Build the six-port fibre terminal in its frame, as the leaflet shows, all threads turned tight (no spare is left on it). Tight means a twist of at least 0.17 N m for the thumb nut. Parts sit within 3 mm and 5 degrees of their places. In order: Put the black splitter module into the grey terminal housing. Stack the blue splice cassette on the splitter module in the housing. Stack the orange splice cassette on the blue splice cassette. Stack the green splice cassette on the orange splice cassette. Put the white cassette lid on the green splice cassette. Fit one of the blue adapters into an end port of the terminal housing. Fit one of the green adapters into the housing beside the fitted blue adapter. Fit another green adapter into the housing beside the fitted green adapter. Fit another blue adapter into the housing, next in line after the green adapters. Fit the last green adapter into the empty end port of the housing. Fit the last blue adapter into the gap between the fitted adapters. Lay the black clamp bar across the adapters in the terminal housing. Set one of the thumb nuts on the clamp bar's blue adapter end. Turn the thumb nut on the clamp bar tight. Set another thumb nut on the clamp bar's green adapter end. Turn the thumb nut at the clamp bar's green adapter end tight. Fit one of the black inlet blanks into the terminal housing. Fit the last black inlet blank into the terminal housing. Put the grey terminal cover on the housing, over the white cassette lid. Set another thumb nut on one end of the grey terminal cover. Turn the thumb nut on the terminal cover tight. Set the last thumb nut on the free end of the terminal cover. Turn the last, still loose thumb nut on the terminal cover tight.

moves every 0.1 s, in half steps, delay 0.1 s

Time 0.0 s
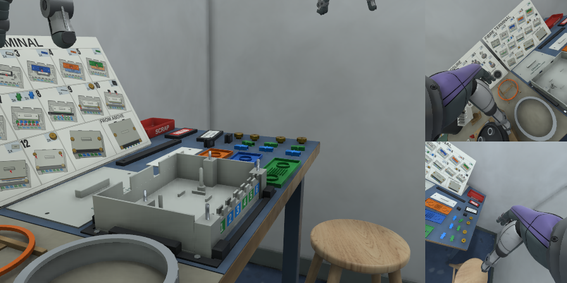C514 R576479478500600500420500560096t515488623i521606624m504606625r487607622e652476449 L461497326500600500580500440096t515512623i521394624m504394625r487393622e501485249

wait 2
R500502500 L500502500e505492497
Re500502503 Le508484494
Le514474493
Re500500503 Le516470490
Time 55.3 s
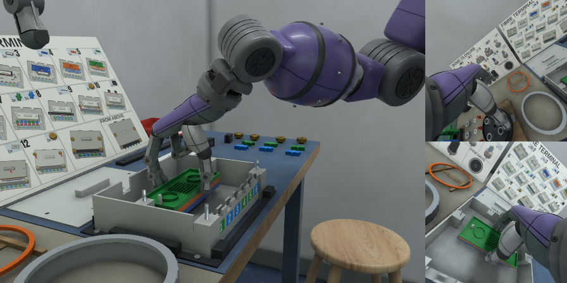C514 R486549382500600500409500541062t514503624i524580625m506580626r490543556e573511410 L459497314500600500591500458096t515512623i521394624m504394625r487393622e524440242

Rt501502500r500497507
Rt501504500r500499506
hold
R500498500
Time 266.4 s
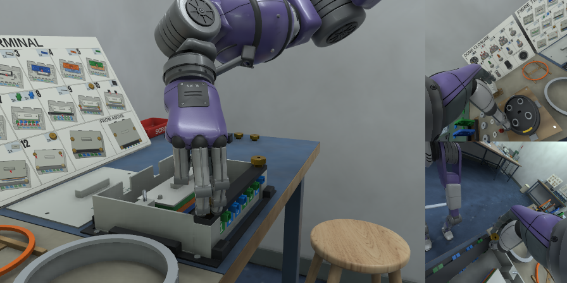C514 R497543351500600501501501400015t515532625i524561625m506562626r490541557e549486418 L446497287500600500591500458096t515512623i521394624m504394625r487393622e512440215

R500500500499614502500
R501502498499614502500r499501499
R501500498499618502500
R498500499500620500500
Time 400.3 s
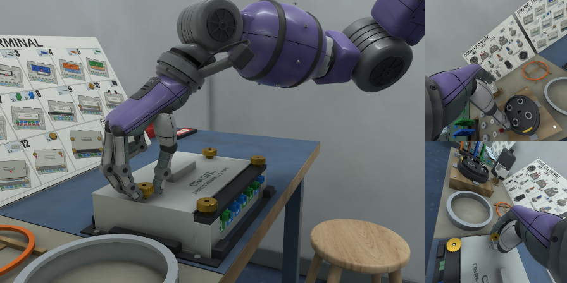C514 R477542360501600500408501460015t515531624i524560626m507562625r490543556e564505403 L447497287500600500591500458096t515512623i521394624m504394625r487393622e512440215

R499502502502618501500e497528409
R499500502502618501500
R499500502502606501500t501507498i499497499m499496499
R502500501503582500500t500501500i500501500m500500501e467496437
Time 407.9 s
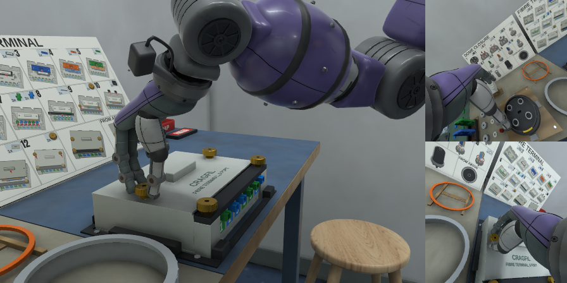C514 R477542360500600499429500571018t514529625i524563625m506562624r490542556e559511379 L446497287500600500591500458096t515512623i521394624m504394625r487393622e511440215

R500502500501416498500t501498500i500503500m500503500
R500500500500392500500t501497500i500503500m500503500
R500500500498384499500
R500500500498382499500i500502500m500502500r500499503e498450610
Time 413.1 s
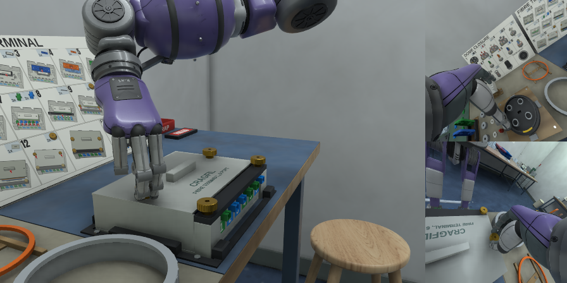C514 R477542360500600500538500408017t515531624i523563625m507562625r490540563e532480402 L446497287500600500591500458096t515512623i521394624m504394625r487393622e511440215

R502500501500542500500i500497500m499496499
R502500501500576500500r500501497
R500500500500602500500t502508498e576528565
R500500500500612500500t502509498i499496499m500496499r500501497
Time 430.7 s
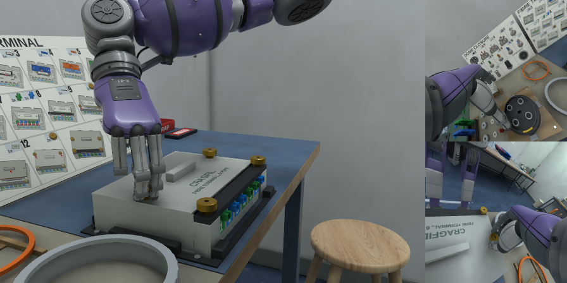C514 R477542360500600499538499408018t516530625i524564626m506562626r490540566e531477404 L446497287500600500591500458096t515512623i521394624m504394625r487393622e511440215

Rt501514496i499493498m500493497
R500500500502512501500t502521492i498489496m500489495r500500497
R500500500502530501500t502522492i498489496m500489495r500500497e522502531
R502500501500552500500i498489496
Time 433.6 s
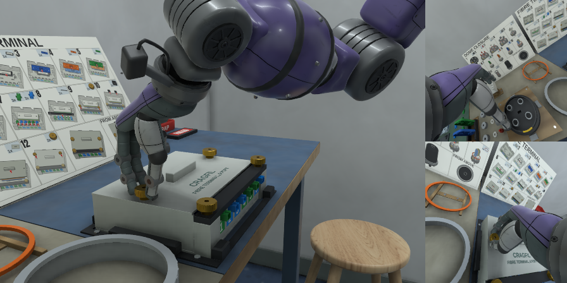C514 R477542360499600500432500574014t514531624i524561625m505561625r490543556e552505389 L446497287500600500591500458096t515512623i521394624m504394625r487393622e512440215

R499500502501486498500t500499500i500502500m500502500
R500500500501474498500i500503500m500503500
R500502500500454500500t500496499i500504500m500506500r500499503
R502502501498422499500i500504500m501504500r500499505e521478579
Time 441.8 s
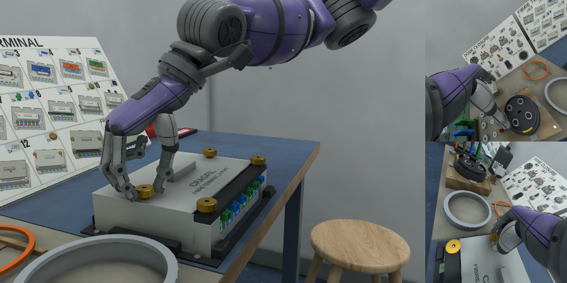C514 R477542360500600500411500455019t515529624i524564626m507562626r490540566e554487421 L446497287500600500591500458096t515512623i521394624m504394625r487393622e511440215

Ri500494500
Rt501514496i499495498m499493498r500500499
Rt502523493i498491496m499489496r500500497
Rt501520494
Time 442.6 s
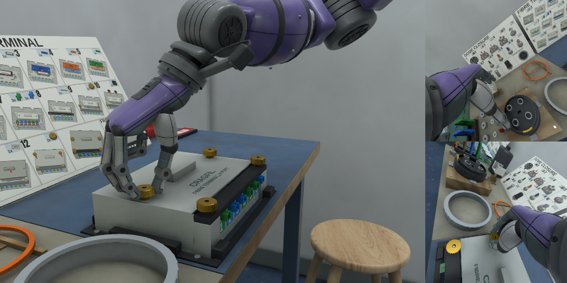C514 R477542360500600500411500455014t516532624i523561625m506562625r490540561e554487421 L446497287500600500591500458096t515512623i521394624m504394625r487393622e511440215

R500500500500538500500
R500500500500540500500m499487495r500501497
R500500500500540500500
R499500502500540500500t506525491i498488496m498486494r500501498
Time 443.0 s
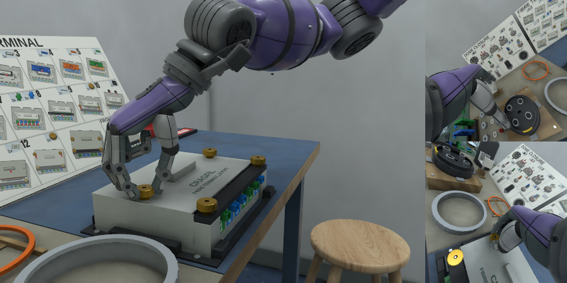C514 R477542360500600500403500477014t513533624i524560625m507562625r490541558e556492417 L446497287500600500591500458096t515512623i521394624m504394625r487393622e512440215

R500500503502540501500t507527489i497487495m498485493e497518475
R500500503502536501500t509530487i497486494m499483492r500501499
R499500504501524498500t511532485i496485493m500482491
R499498504501510498500
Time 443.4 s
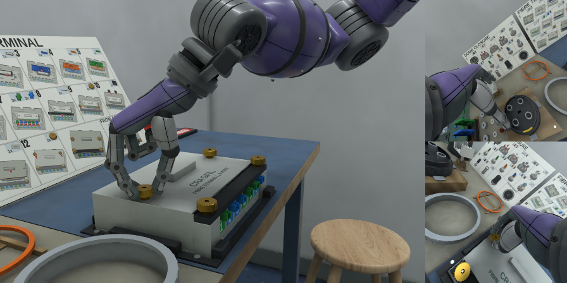C514 R477542359500600500400500504012t509534623i524559625m505562625r490543556e556496412 L446497287500600500591500458096t515512623i521394624m504394625r487393622e512440215

Rt513532485
hold
R499500504500502500500
R499500504500508500500t514532485
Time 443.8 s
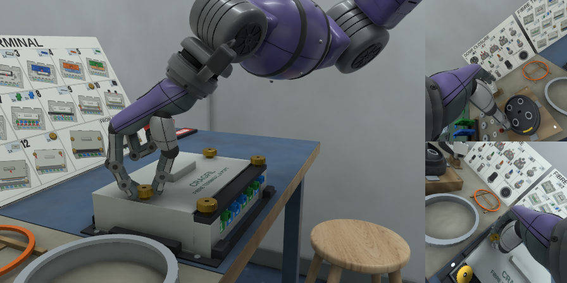C514 R477542359500600500400500508012t510534623i524560625m507562625r490543556e556497411 L446497287500600500591500458096t515512623i521394624m504394625r487393622e512440215

R499500504500514500500
R499500504500512500500
hold
Rt514533485
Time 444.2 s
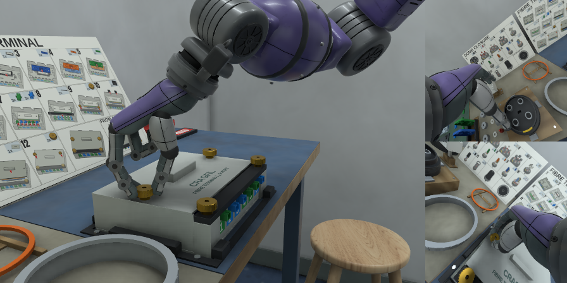C514 R477542359500600499401500515012t511534624i524560625m507562625r490543556e556498410 L446497287500600500591500458096t515512623i521394624m504394625r487393622e512440215

hold
R500500500500500500500t515533484m498481490
hold
hold
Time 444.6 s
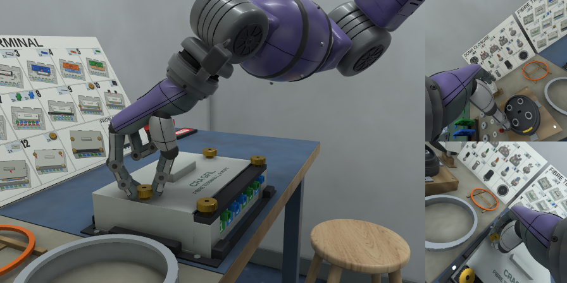C514 R477542359500600499401500515012t511534624i524560625m505561625r490543556e556498409 L446497287500600500591500458096t515512623i521394624m504394625r487393622e511440215

Rt515533484i497483493m503485492
R500500500500500500500
hold
hold
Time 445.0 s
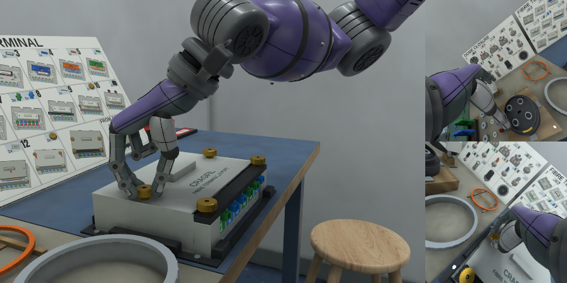C514 R477542359500600499401500514011t513534624i525560625m503559624r490543556e556498410 L446497287500600500591500458096t515512623i521394624m504394625r487393622e511440215

hold
Rt513531485
Rt506516495i498492498m501493497
Rt500499500i500501500m500499500
Rm500501500
Rt501499500i500502500m500501500
Rt501499500i500502500m500502500
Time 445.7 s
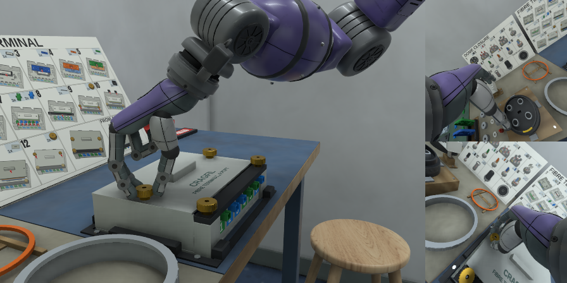C514 R477542359500600499401500514015t512532624i525561625m503561625r490543556e556498410 L446497287500600500591500458096t515512623i521394624m504394625r487393622e511440215

Rt501498500i500503500m500503500
Rt502493500i499507500m501508500r500498504
Ri499506500m502507500r500499505
Rt501496500i499503500m503503500r500500506
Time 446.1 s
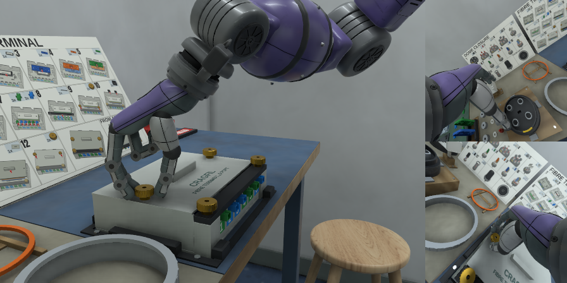C514 R477542359500600499401500515026t514527624i525567625m503567625r490541558e556498409 L446497287500600500591500458096t515512623i521394624m504394625r487393622e511440215

Rt501499500r500499506
hold
Rr500499503
hold
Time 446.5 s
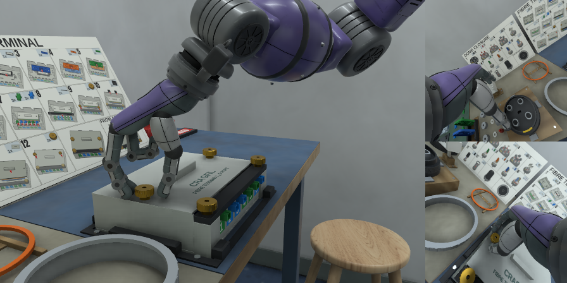C514 R477542359500600499401500515029t515524624i524569625m506569625r490540565e556498409 L446497287500600500591500458096t515512623i521394624m504394625r487393622e511440215

hold
R500480503503502500500
R502458510
R515444533500504500500
R533444561500508500500
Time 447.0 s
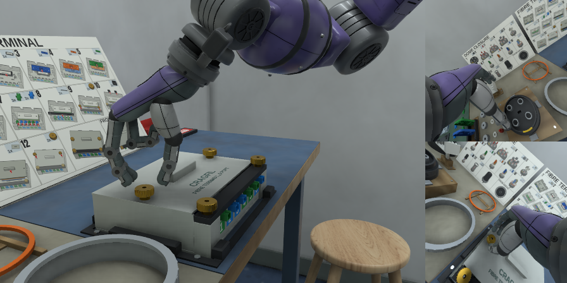C514 R478537361500600500401500516029t515524624i524569625m506569625r490540566e555497410 L446497287500600500591500458096t515512623i521394624m504394625r487393622e511440215

R548456583500510500500
R555472594500510497500e564470570
R557482598500510497500e574464571
R557486601500510500500e580460566
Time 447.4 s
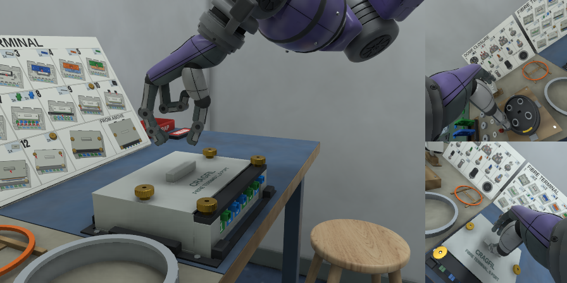C514 R488529378500600500403500522029t515524624i524569625m506569625r490540566e565493422 L446497287500600500591500458096t515512623i521394624m504394625r487393622e512440215

R557488598500510500500e584458558
R558490599500512500500e586452553
R558486599500512500500e587442548
R558488597501510498500e585436541
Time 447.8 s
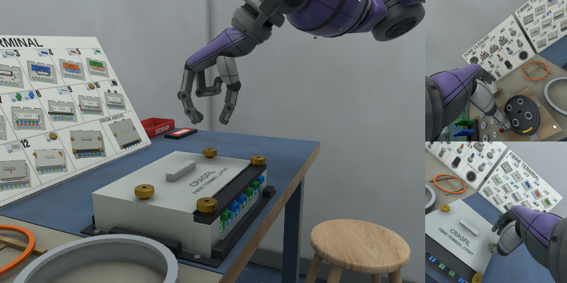C514 R499526398500600500405500530029t515524624i524569625m506569625r490540566e582484435 L446497287500600500591500458096t515512623i521394624m504394625r487393622e512440215

R558488599501510498500e586426537
R557488601500510500500
R557488598500512500500
R555488594500510500500
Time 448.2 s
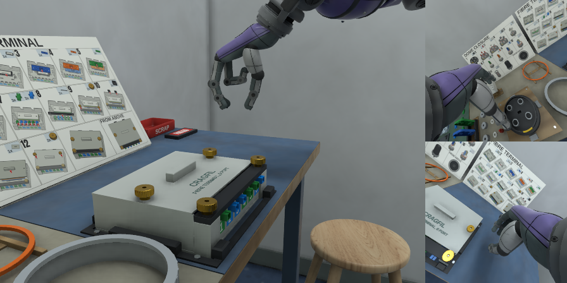C514 R511524418500600500407500536029t515524624i524569625m506569625r490540566e599469442 L446497287500600500591500458096t515512623i521394624m504394625r487393622e512440215

R544492575498508499500
R532494555500506500500
R516496528
R505498512
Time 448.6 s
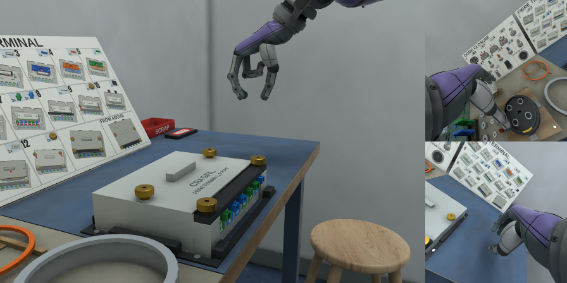C514 R519522432500600500409500541029t515524624i524569625m506569625r490540566e611455444 L446497287500600500591500458096t515512623i521394624m504394625r487393622e512440215

hold
R500500500
hold
hold
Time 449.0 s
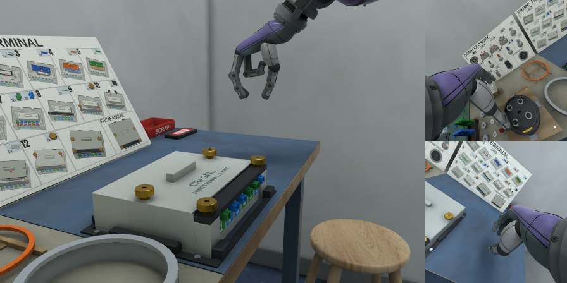C514 R519522433500600500409500541029t515524624i524569625m506569625r490540566e612454444 L446497287500600500591500458096t515512623i521394624m504394625r487393622e511440215

hold
hold
hold
hold
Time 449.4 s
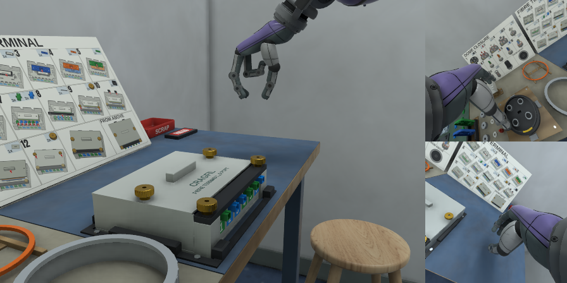C514 R519522433500600500409500541029t515524624i524569625m506569625r490540566e611454444 L446497287500600500591500458096t515512623i521394624m504394625r487393622e511440215

hold
hold
hold
hold
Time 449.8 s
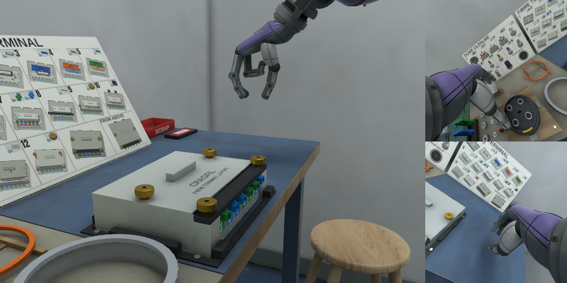C514 R519522433500600500409500541029t515524624i524569625m506569625r490540566e611454444 L446497287500600500591500458096t515512623i521394624m504394625r487393622e511440215

done
